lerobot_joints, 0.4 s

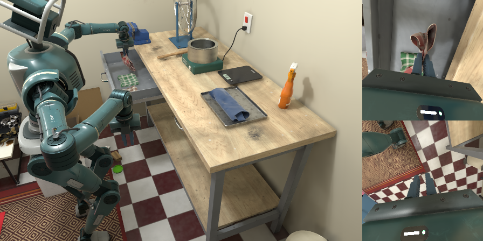R joints 116 87 -117 140 -91 88 -28, 283 -314 922, 0 0 -100, 98 -18 0, 16. L joints 81 74 -88 67 -103 81 -96, 446 629 881, 0 24 -97, 100 -1 0, 6. Torso joints 360. Base. Camera 214 -1145 1647, 26 75 -61, 94 -34 -1
{"right_j1.pos": 115.7, "right_j2.pos": 87.4, "right_j3.pos": -117.4, "right_j4.pos": 139.6, "right_j5.pos": -90.5, "right_j6.pos": 88.0, "right_j7.pos": -27.8, "right_grip.pos": 14, "left_j1.pos": 81.4, "left_j2.pos": 74.0, "left_j3.pos": -88.4, "left_j4.pos": 66.7, "left_j5.pos": -103.3, "left_j6.pos": 81.4, "left_j7.pos": -95.8, "left_grip.pos": 6, "t1.pos": 360.3, "forward.pos": 0.0, "left.pos": 0.0, "turn_left.pos": 0.0}

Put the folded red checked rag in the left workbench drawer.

{"right_j1.pos": 115.7, "right_j2.pos": 87.4, "right_j3.pos": -117.4, "right_j4.pos": 139.5, "right_j5.pos": -90.5, "right_j6.pos": 88.0, "right_j7.pos": -27.8, "right_grip.pos": 14, "left_j1.pos": 79.9, "left_j2.pos": 69.0, "left_j3.pos": -88.0, "left_j4.pos": 53.2, "left_j5.pos": -102.0, "left_j6.pos": 78.2, "left_j7.pos": -103.8, "left_grip.pos": 6, "t1.pos": 360.3, "forward.pos": 0.1, "left.pos": -0.1, "turn_left.pos": 0.0}
